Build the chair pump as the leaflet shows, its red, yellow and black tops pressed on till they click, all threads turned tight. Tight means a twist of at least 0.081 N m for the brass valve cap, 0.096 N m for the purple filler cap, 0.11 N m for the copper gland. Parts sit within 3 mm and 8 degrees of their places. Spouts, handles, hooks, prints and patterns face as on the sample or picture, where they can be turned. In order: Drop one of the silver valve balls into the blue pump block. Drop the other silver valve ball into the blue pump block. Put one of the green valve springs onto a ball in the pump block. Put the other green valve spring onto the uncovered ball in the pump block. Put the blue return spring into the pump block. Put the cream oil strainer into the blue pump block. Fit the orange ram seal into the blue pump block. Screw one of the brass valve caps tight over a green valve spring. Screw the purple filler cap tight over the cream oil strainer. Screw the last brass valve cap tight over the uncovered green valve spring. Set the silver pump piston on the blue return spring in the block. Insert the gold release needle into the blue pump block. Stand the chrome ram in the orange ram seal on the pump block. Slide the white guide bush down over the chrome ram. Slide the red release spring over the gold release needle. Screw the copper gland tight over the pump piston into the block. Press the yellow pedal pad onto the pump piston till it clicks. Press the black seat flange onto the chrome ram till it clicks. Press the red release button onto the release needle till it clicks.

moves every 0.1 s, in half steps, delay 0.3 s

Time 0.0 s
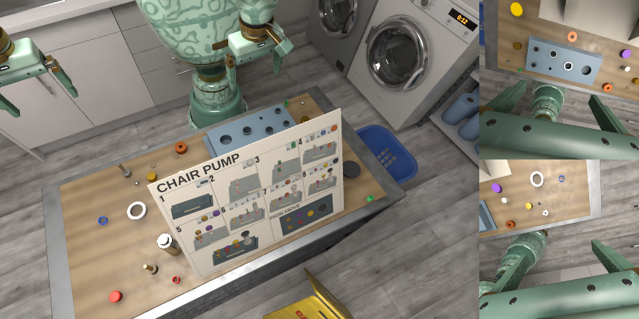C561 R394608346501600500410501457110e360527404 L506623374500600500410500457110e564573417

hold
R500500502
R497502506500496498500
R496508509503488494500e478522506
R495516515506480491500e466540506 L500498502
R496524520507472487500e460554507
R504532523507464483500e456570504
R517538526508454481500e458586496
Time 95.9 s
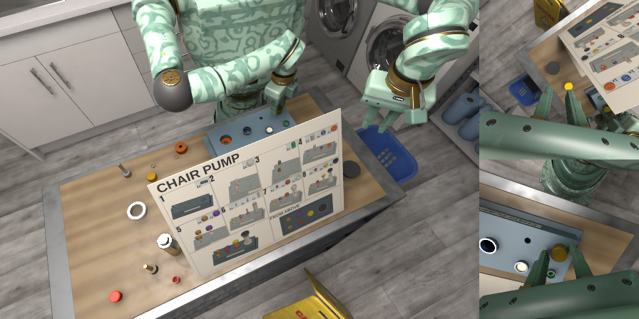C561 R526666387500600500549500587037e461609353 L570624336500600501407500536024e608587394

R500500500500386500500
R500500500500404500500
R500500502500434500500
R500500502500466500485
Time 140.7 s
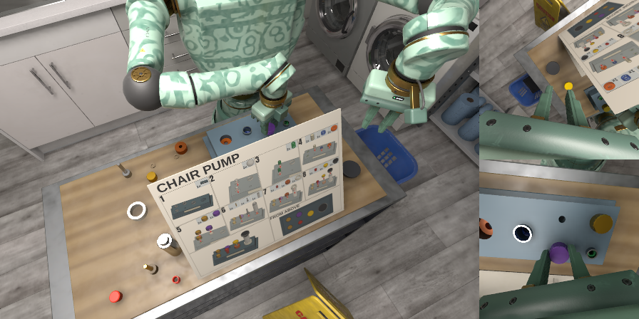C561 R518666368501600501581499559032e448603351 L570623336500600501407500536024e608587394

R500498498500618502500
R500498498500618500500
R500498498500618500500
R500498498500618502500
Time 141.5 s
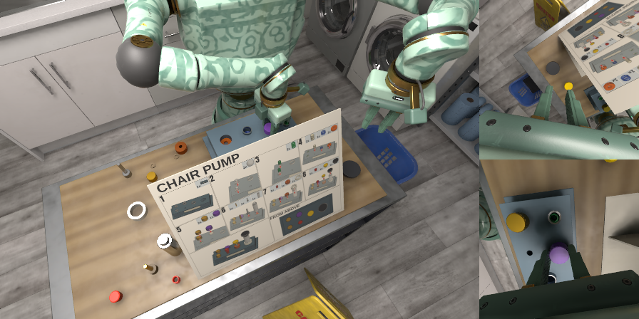C561 R518666368501600501541500409032e452586352 L570623336500600501407500536024e608587394

R500498498500618500500
R500498498500616500500
R500498498500616500500
R500498498500618498500
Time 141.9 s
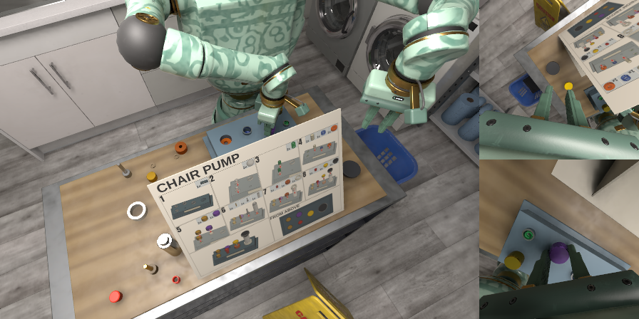C561 R518666368500600500454500411032e455577354 L570623336500600501407500536024e608587394

R500498498500618498500
R500498498500618500500
R500498498500602500500
R500498498498558498500
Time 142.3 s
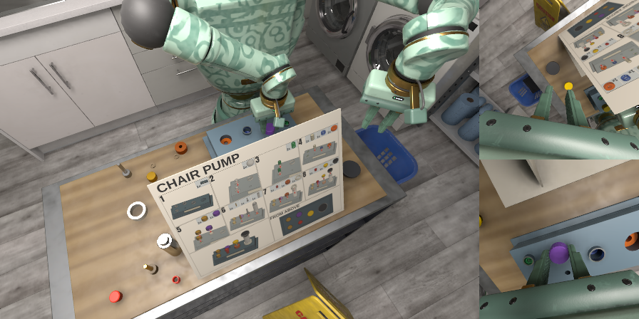C561 R518666368500600501402500479032e460569358 L570623336500600501407500536024e608587394

R500498498498518498500
hold
hold
R500498498500500500510
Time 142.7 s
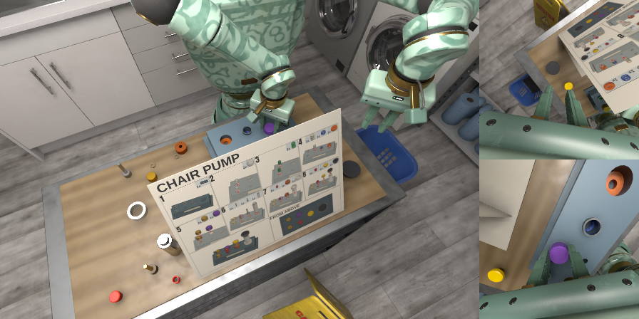C561 R518666368500600501411500546032e465562363 L570623336500600501407500536024e608587394

hold
hold
hold
R500498502498486500500
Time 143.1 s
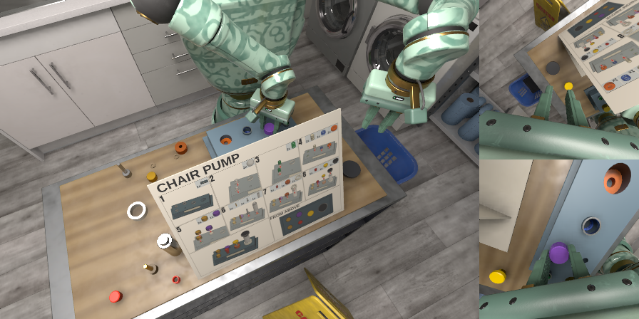C561 R518666368500600501412499547042e465562363 L570623336500600501407500536024e608587394

R500498502498442500500
R500500500500404500500
R500500500500392500500
R500500500500388500500
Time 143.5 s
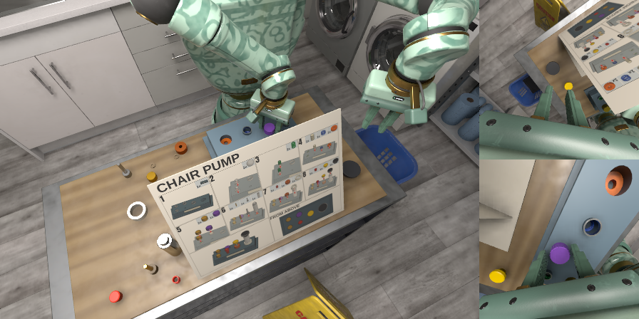C561 R518666368500600500410500543042e465562363 L570623336500600501407500536024e608587394

R500500502500386500500
R500500502500388500500
R500500502500388500500
R500500500500390500500
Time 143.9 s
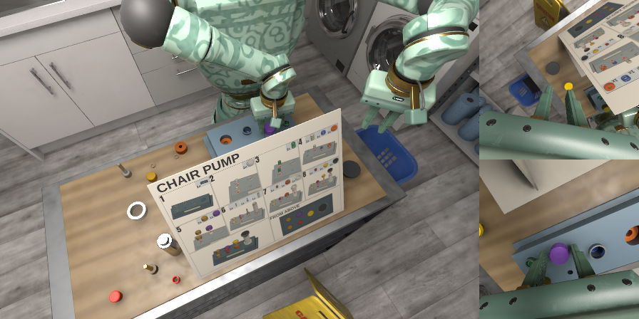C561 R518666367500600500406500466042e459571357 L570624336500600501407500536024e608587394

R498500500500388500500
R498500502498388500500
R500500502498388500500
R500498502500388500500
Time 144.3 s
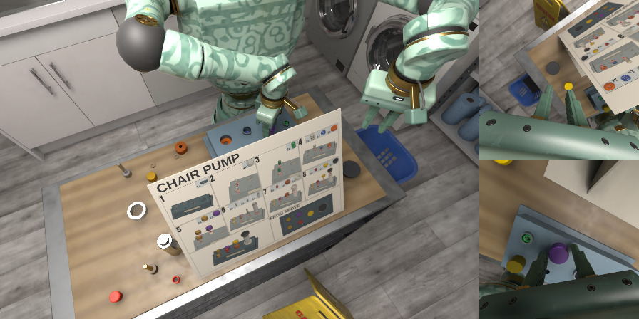C561 R519666367501600501465501406042e454580353 L570624336500600501407500536024e608587394

R500498502500390500500
R498500500498390500500
R498500500498388500500
R500500502500388500500
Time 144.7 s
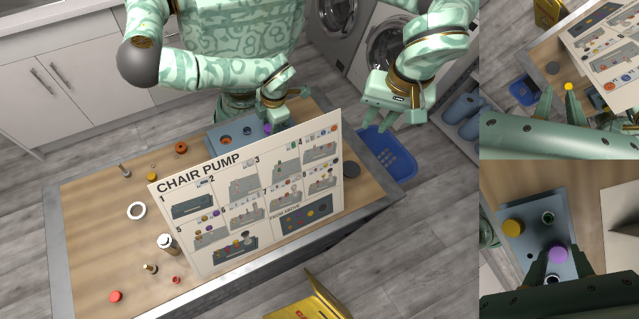C561 R518666368501600501549500413042e451589351 L570624336500600501407500536024e608587394

R500500502500388502500
R500500500498388500500
R500500502500388500500
R498498502500388500500
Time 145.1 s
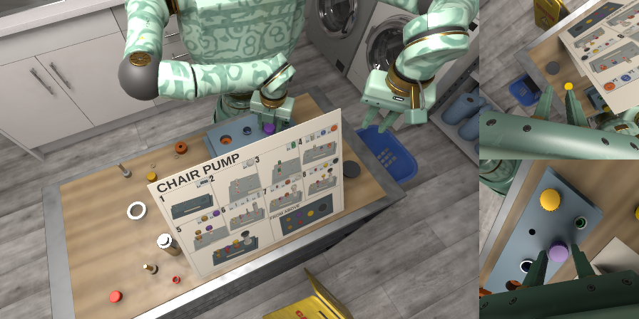C561 R518666368501600501598499480042e449596351 L570624336500600501407500536024e608587394

R500498500500388500500
R500500500498390500500
R500500500498388500500
R500500500500388500500
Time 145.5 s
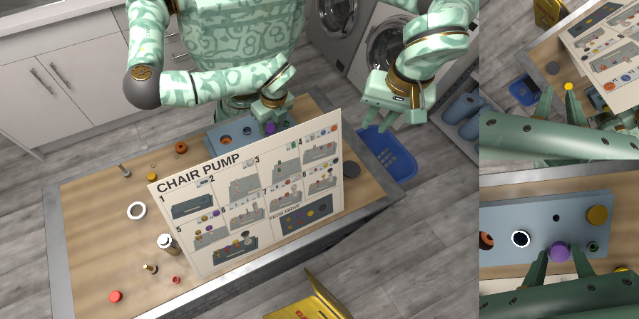C561 R518666368500600501578499562042e448604351 L570624336500600501407500536024e608587394

R500500502500388500500
R500500502500396500500e500538506
R500498500500426500500
R500498500500456500486
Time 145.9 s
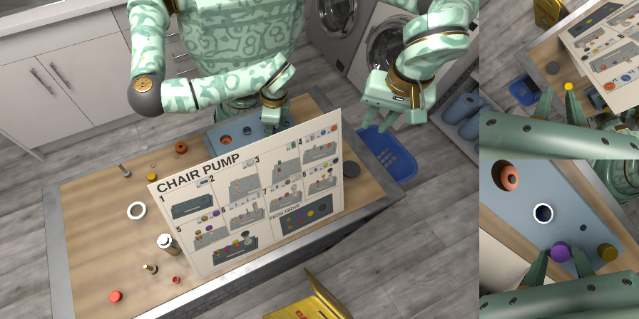C561 R518666367501600500505500600042e447611351 L570624336500600501407500536024e608587394

R500500502500480500500
hold
hold
R500500498498516500500
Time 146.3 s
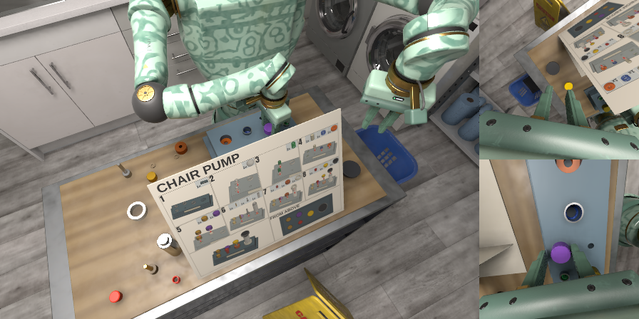C561 R518665367501600500448500585037e447617352 L570624336500600501407500536024e608587394

R500500498498560500500
R500500498500600500500
R500500498500616500500
R500500498498620500500
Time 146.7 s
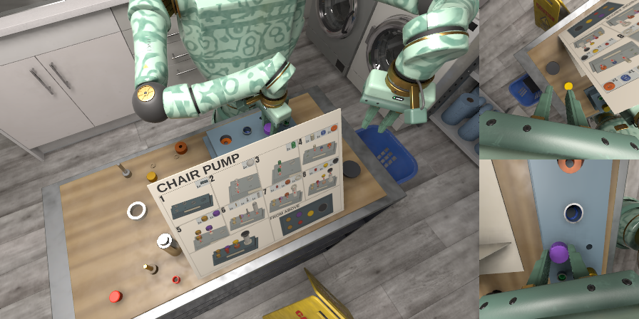C561 R518665368501600501449500586031e447617352 L570623336500600501407500536024e608587394

R500500498500616500500
R500500496500616500500
R500500496500618500500e504468498
R500500496500620500500
